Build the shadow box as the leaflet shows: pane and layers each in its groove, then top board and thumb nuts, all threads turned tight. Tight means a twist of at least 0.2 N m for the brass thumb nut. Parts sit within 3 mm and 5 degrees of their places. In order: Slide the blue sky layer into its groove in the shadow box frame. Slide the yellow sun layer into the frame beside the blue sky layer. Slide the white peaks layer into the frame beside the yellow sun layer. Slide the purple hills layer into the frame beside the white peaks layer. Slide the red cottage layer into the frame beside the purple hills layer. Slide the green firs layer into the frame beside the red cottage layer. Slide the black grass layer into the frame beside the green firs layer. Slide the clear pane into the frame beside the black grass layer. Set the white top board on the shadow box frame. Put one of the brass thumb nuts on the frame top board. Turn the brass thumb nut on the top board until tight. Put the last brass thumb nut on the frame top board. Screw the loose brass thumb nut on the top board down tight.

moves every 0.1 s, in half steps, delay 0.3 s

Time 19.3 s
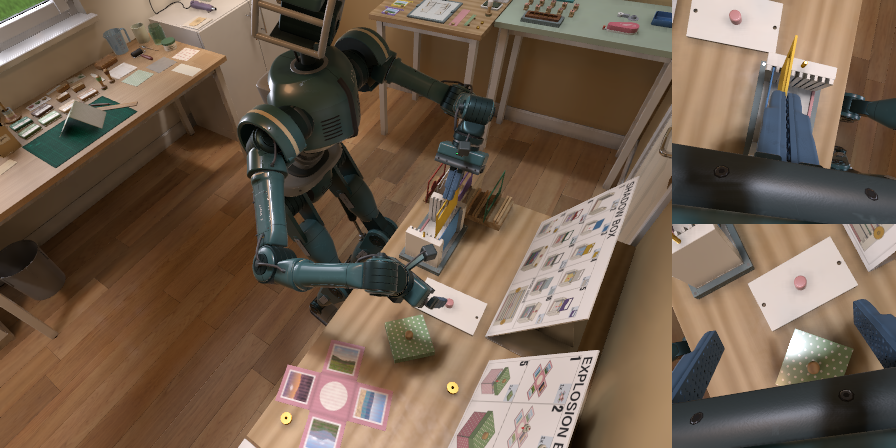C550 R524706372544582537564500423110e442695385 L546699426470585456418501558001e570690515

L507552508493500505500
L504562506496500504500
L501568503
L500558500
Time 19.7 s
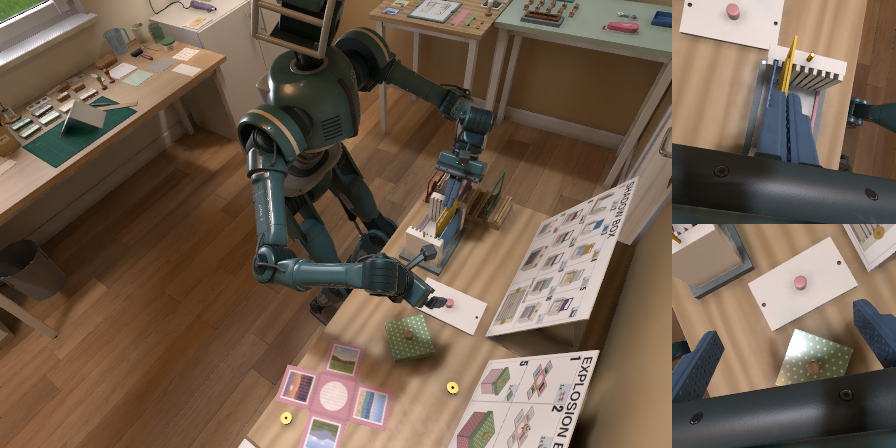C550 R524706372544582537564500423110e442695385 L547709428467581452418501558001e569697521

L500540500500500500517
L500520500
hold
hold
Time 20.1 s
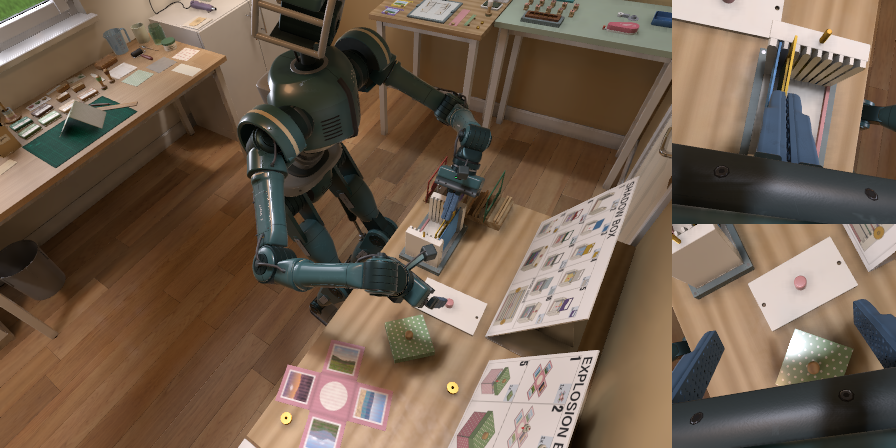C550 R524706372544582537564500423110e442695385 L547721428466581452419500558001e567703524

L500500500
hold
hold
L501478503
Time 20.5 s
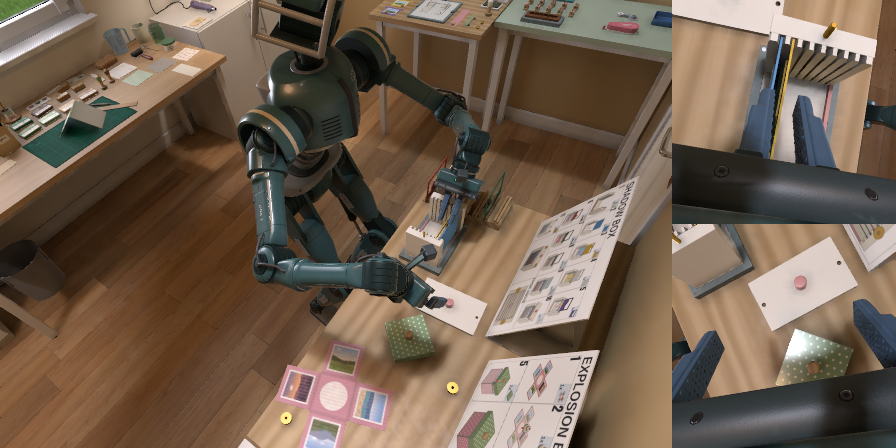C550 R524706372544582537564500423110e442695385 L547722428466581452418500558018e567704525

L503458513
L509464545501500498500
L517482578503500499500e514506561
L523496597504500500500
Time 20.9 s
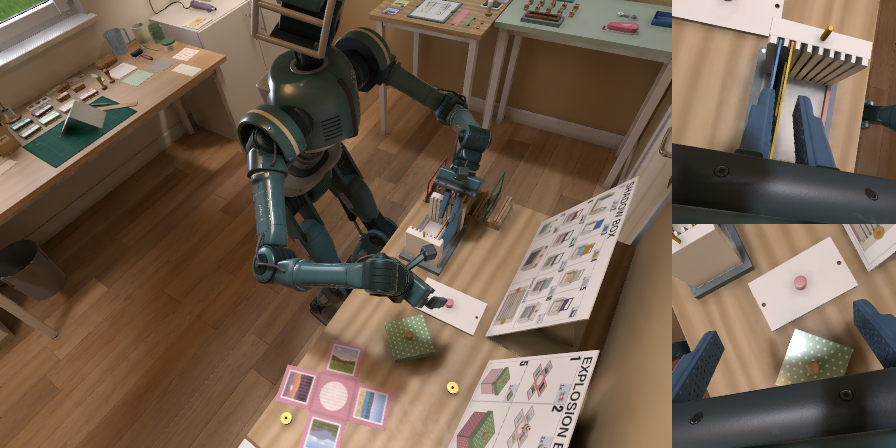C550 R524706372544582537564500423110e442695385 L547717429466581452418500558018e568702525

L520506602506500501500
L520510602506500501500
L520510602504500500500
L520510602504500500500
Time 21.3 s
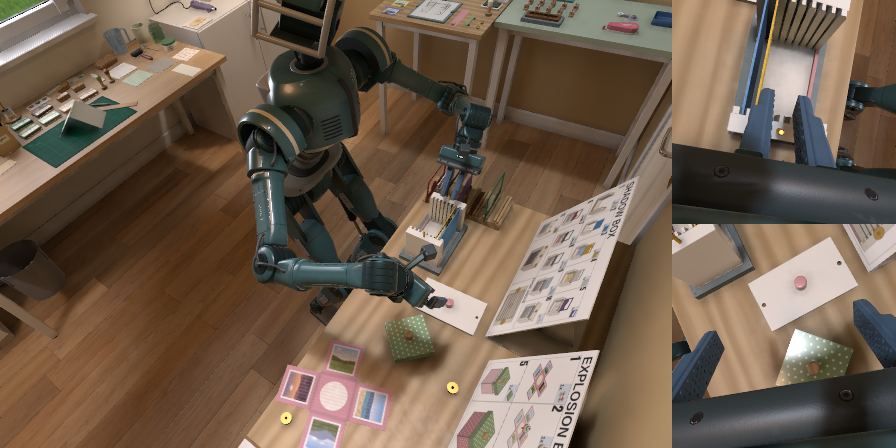C550 R525706372544582537564500423110e442695385 L552715448467582454418499557018e571703541

L519510599504502500500
L517508582504502500500
L511506557504500500500
L505504530
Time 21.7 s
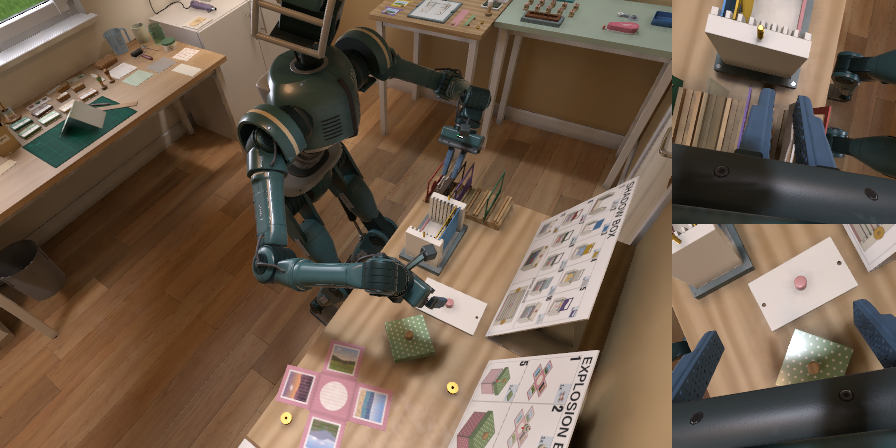C550 R524706372544582537564500423110e442695385 L556717470467584456418498557018e571702563

L502502510
hold
hold
hold
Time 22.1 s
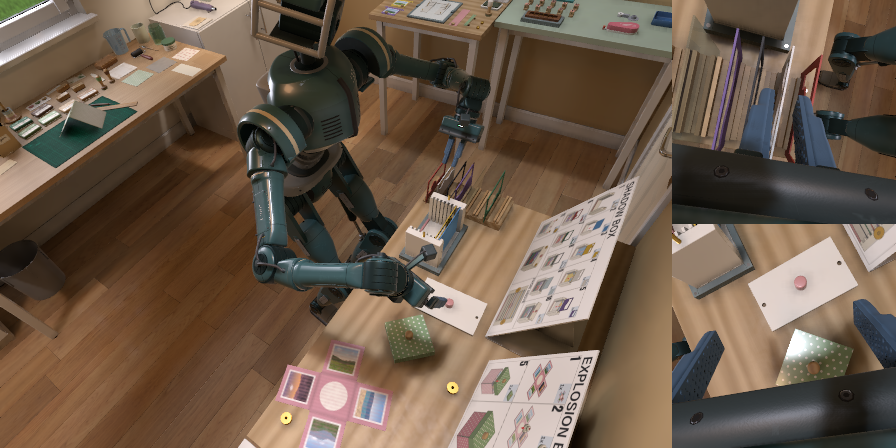C550 R524706372544582537564500423110e442695385 L558718478467585458418497557018e570700571

L498518499
L496536500499502502500
L496540500
L497532501
L497518501
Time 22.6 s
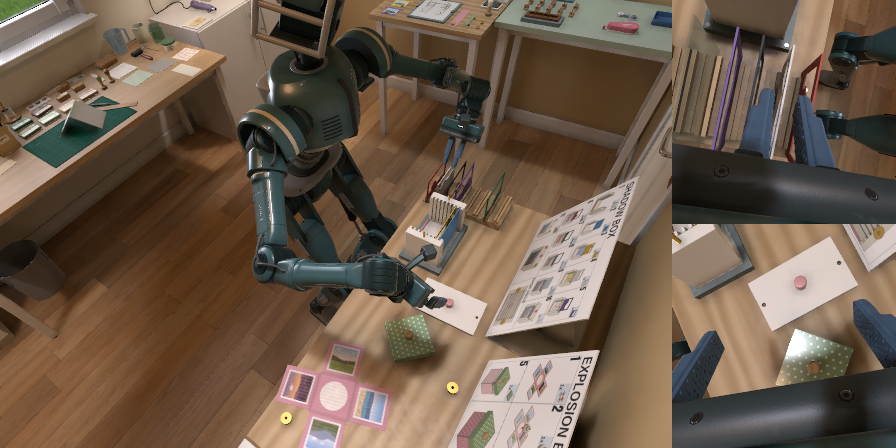C550 R524706372544582537564500423110e442695385 L558721478467584458418497557018e569702571

hold
hold
L500500500500500500482
hold
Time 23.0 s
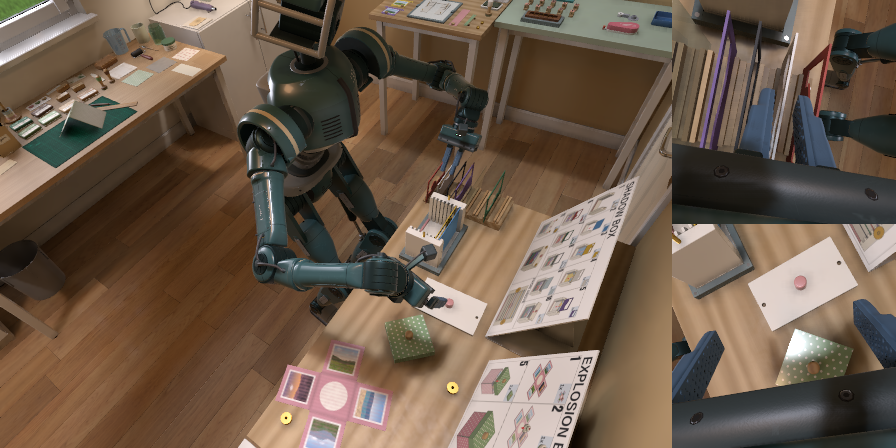C550 R524706372544582537564500423110e442695385 L557726478466584458419496558018e568703572

hold
hold
hold
hold
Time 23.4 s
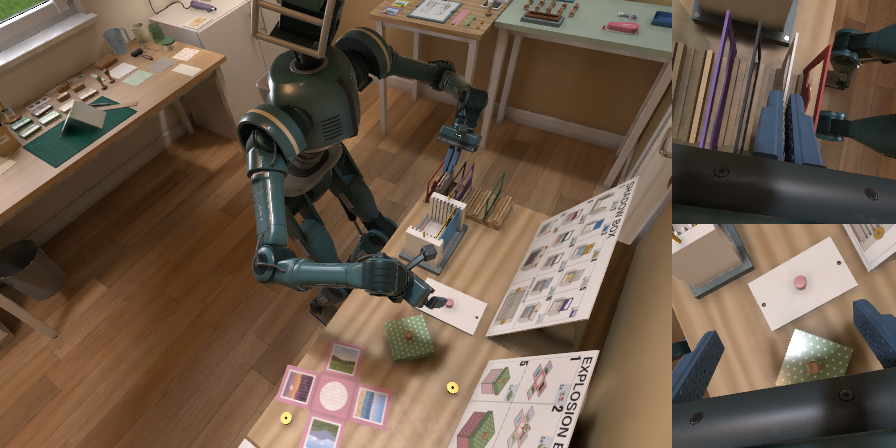C550 R524706372544582537564500423110e442695385 L557726478466584458419496558001e568703572

L503478499
L503452499
L500428500499500497500
L498410499499500497500
L497396496499500497500
